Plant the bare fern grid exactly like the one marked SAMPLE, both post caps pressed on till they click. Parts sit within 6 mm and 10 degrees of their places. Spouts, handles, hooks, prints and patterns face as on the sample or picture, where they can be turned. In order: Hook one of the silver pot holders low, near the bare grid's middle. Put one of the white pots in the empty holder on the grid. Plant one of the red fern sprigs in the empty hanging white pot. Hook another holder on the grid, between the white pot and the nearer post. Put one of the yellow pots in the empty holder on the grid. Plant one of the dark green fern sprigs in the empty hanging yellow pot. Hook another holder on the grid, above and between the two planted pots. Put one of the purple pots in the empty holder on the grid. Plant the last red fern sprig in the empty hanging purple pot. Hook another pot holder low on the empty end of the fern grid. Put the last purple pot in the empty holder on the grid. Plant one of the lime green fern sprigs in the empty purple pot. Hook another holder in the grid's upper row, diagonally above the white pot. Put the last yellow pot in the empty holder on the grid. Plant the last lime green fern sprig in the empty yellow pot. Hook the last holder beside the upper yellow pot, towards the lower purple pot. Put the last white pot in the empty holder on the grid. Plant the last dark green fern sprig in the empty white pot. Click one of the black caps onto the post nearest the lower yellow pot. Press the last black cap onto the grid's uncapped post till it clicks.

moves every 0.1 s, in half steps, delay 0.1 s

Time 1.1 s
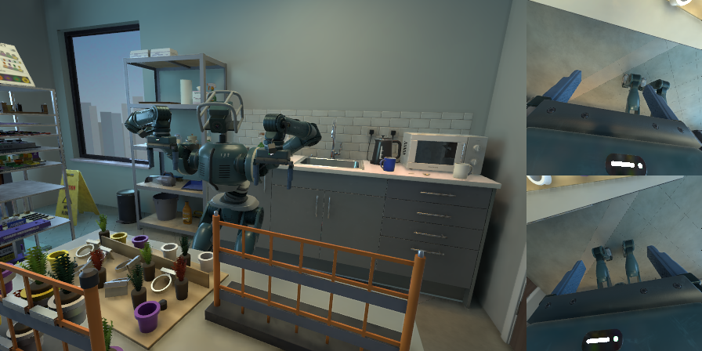C513 R399556510500600499406500533110e349513565 L510562470500600500406500533110e551519531

hold
R500498500 L500498500
R500490500e500490500 L500490500e500490500
R500478500e500478500 L500478500e500478500
R500470500e500468500 L500468500e500468500
R500462500e500462500 L500462500e500462500
R500454500e500458500 L500454500e498458500
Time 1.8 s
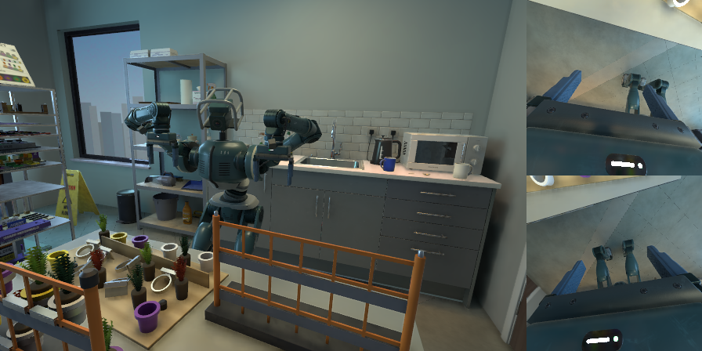C513 R399551510500600499406500533110e349509565 L510557470500600500406500533110e551515531

R500450500e502456500 L500450500e498456500
R500452500e502456500 L500452500e498456500
R500456500e500458500 L500458500e498458500
R500460500e500460500 L500460500e500460500
R500462500e500460500 L500462500e500460500
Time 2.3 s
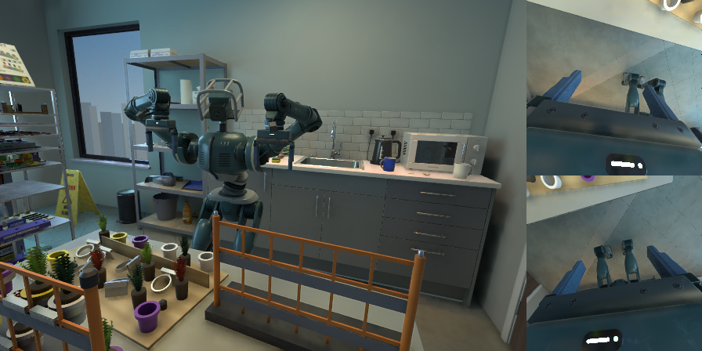C513 R398538510500600499406500533110e349497565 L510544470500600500406500533110e550503531

R500462500e500460500 L500460500e500460500
R500462500e498462500 L500462500e500460500
R500460500e500460500 L500460500e500460500
R500462500e500460500 L500462500e500460500
R500460500e500460500 L500460500e500460500
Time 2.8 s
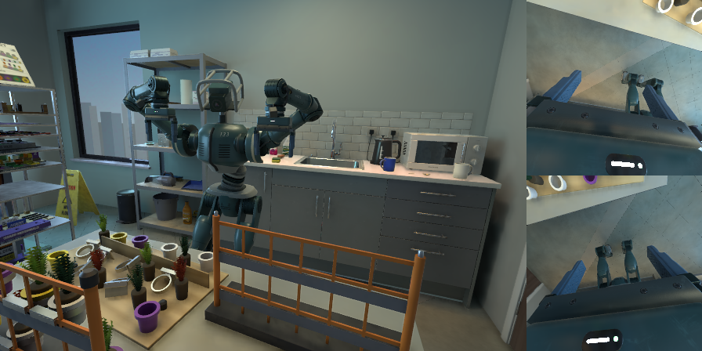C513 R398527510500600499406500533110e349486565 L510533470500600500406500533110e550492531

R500462500e500460500 L500462500e500462500
R500460500e500462500 L500460500e500462500
R500462500e500462500 L500464500e500462500
R500464500e500462500 L500462500e500462500
R500464500e500462500 L500462500e500462500
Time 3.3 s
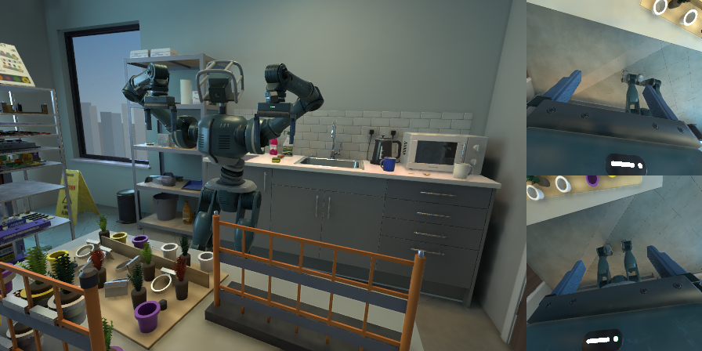C513 R398515510500600499406500533110e349473565 L510521470500600500406500533110e550479531

R500460500e500462500 L500462500e500462500
R500460500e500462500 L500462500e500462500
R500464500e500462500 L500464500e500462500
R500464500e500462500 L500462500e500462500
R500464500e498462500 L500464500e502462500
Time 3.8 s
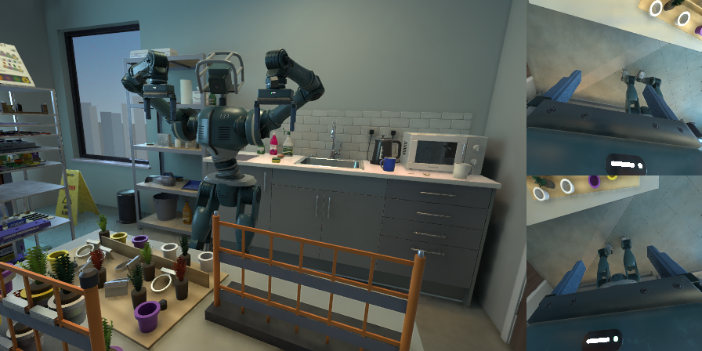C513 R399505510500600499406500533110e349462565 L510511470500600500406500533110e550468531

R500470500e496462499 L500470500e504464499
R500482500e496474499 L500482500e504474499
R500492500e498488500 L500492500
hold
hold
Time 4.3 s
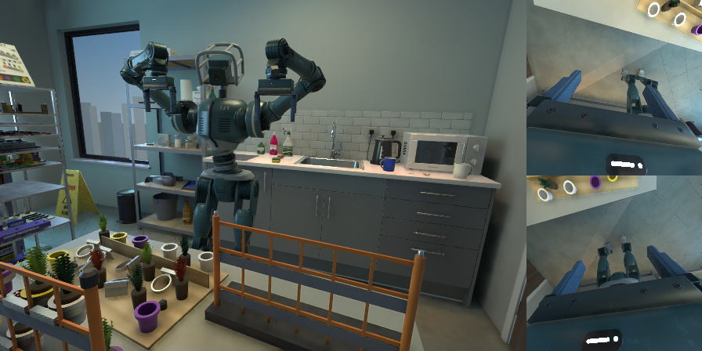C513 R398499510500600499406500533110e348457565 L510505470500600500406500533110e551463531

B501501503
B503505513
B506510529
L504502498 B509516545
B512521557
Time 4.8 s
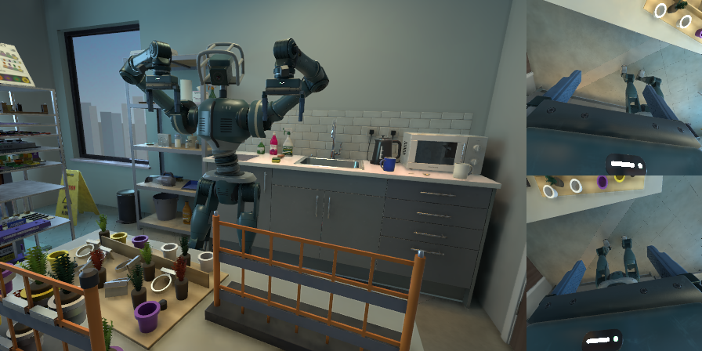C513 R409499503500600499403500525110e355457554 L523505472500600500403500525110e559463536

B514524564
B514524566
B513523563
B511520556
B509516544
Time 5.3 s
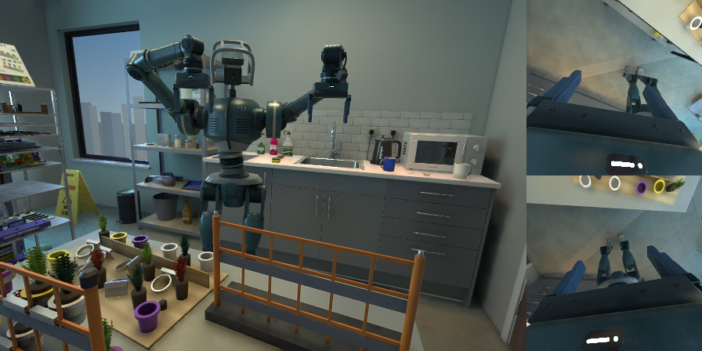C513 R441499487500600499400500503110e375457527 L560505481500600500400500503110e578463550

B506511529
B503505513
B503502510
B507504521
B512510538
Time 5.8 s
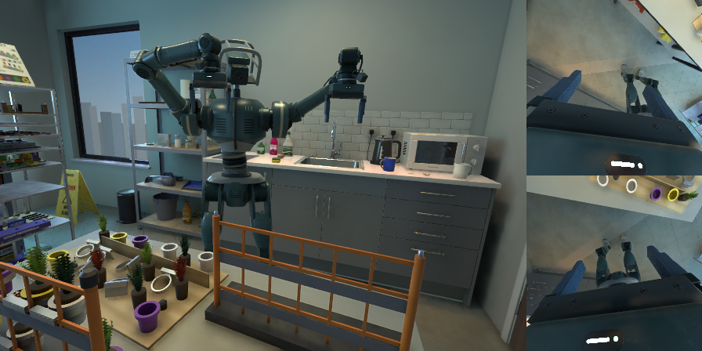C513 R456499482500600499400500493110e389457512 L574505488500600500400500493110e588463560

B517514553
B521517562
B522518566
B521518566
B519516560
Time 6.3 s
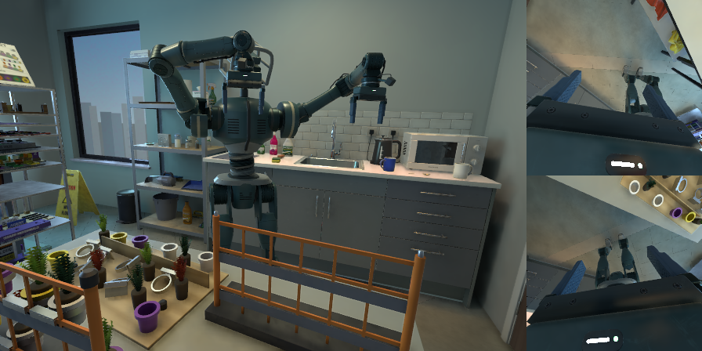C513 R487499473500600499404500473110e411457492 L601505503500600500404500473110e599463575

B516513550
B511509536
B506505519
B503502509
B506501515
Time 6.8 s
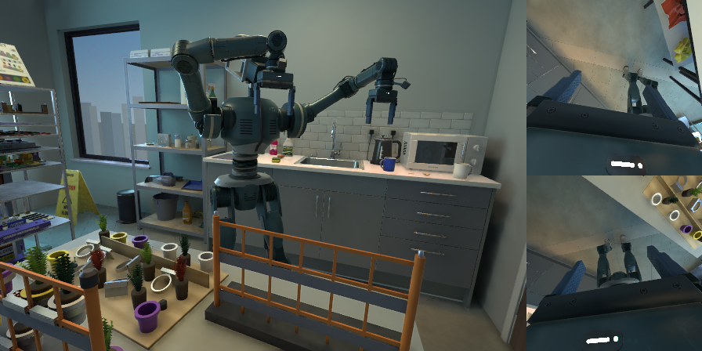C513 R509499471500600499409500459110e435457476 L618505518500600500409500459110e606463590

B513503531
B519506547
B524508558
B526509565
B526509567
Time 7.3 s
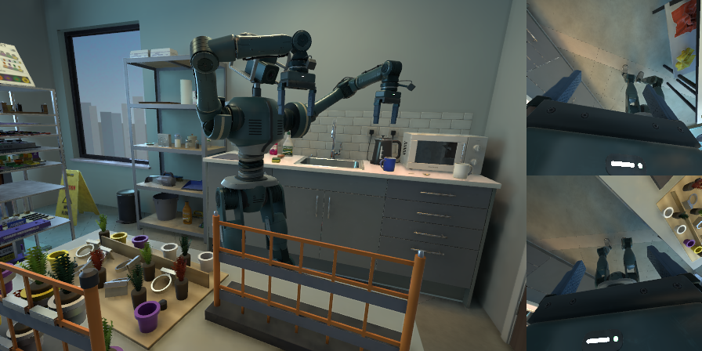C513 R531499469501600499416500445110e453457465 L631505532500600500416500445110e607463600

B525508563
B522506554
B516505541
B510503526
hold
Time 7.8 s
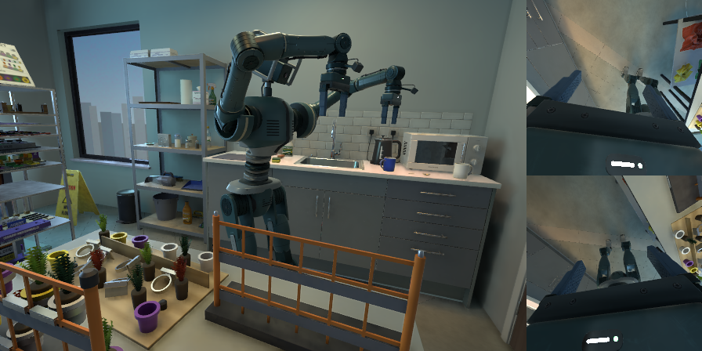C513 R560499472500600499429500430110e487457452 L645505554500600500429500430110e608463617

hold
B500500500
E492503
E470509
E439519
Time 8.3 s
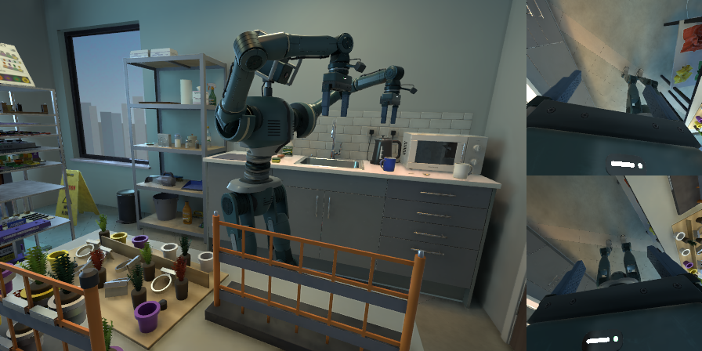C513 R561499472501600499430500429110e490457451 L645505556500600500430500429110e607463619

E407529
E380537
E362543
E354545
E358544
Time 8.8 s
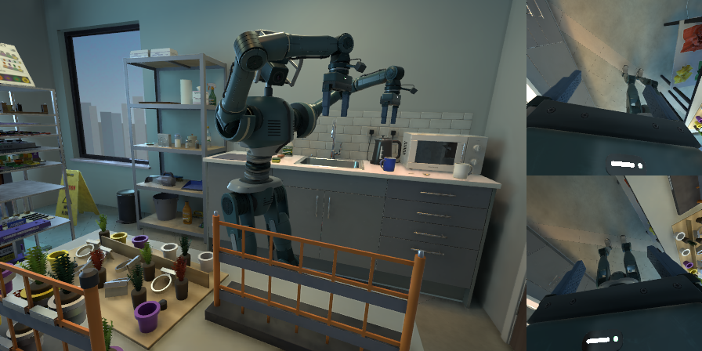C513 R561499472501600499430500429110e490457451 L645505556500600500430500429110e607463619

E373539
E398531
E432521
hold
hold
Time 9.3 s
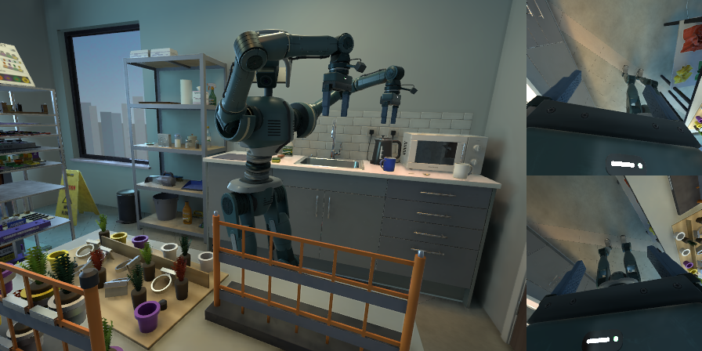C513 R561499472501600499430500429110e490457451 L645505556500600500430500429110e607463619

hold
hold
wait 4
R501500504504502499500
R502502510507506496500
R503502514513508493500
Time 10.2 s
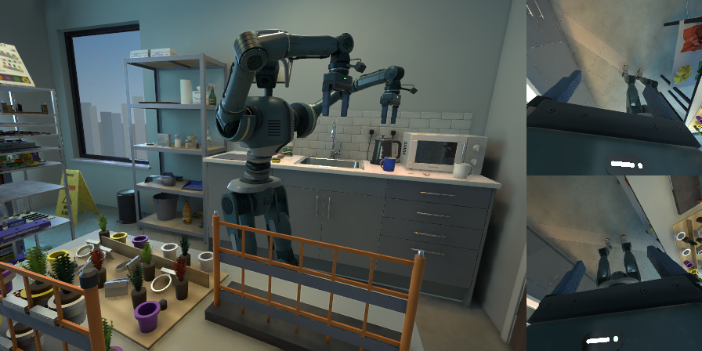C513 R561499473501600501429501429110e490457451 L645505556500600500430500429110e607463619

R505500522521512491500e486506491
R508498527527516490500e481506490
R509494533532522487500e476510485
R510490537538526488500e473514481
R511482541545530488500e469516480
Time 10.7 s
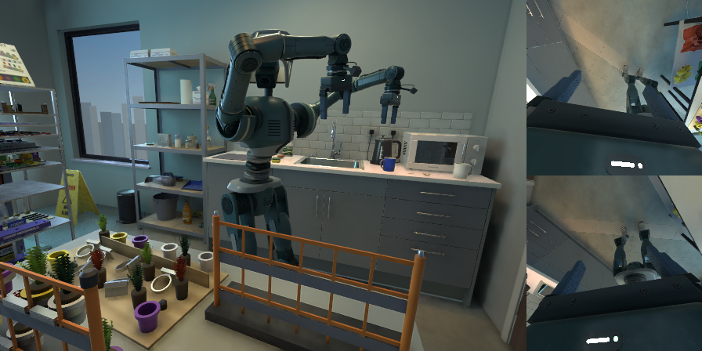C513 R563499479511597521421521442110e485459448 L645505556500600500430500429110e607463619

R513472542551536489500e465520479
R513460540557540490500e460524478
R514448536566544492500e457526479
R516434527572546495500e453526479
R516422515577550498500e451530480
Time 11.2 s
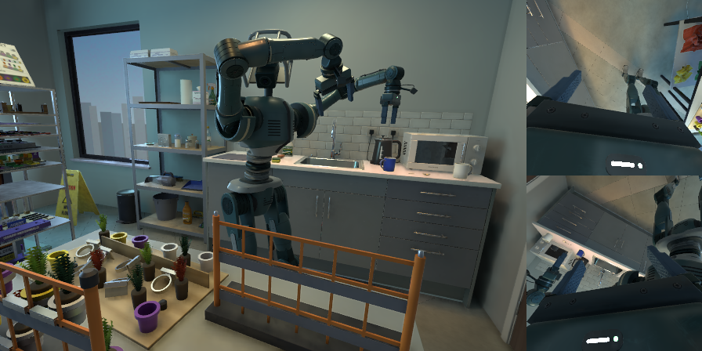C513 R566490490535574558413548491110e475464442 L645505556500600500430500429110e607463619

R514414499584552502500e447534481
R514408479591552507500e445536483
R511406455599554512500e442540486
R505410429606552516500e438542489
R500420404610550517500
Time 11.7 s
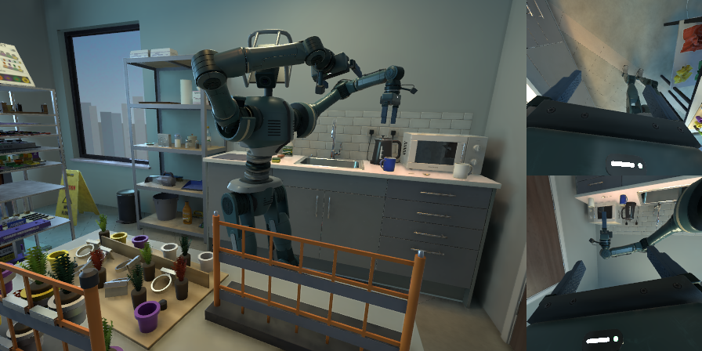C513 R570463485571512569430510570110e457476437 L645505556500600500430500429110e607463619

R493438383614550518500
R484462366619548522500
R473488354623544521500
R461520349625544520500
R450552353625544520500
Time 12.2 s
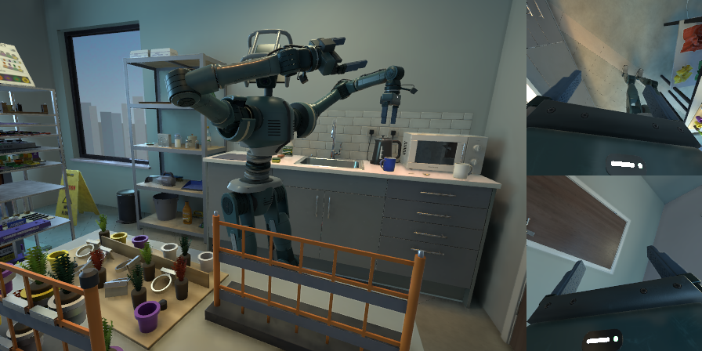C513 R566452454594475525465426558110e442486437 L645505556500600500430500429110e607462619

R439582366627542520500
R428610384625542518500
R415630400620544517500
R398640405616552516500
R375644402607560514500
